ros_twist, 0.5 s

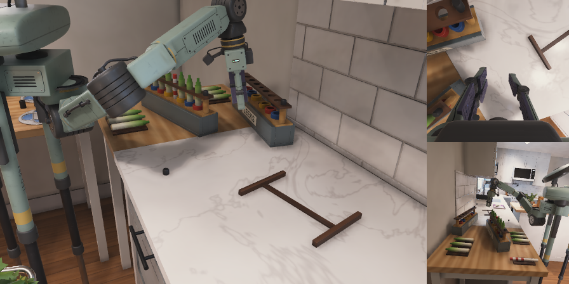R 717 -30 175, 16 -1 -99, -3 -100 0, 44. Base. Camera 606 -991 512, 3 90 -44, 100 -3 1

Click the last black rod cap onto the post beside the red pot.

twist: {linear: {x: -0.195, y: -0.098, z: -0.085}, angular: {x: 0.00, y: 0.00, z: 0.00}}
gripper: {position: 0.044}
cmd_vel: {linear: {x: 0.000, y: 0.000}, angular: {z: 0.000}}
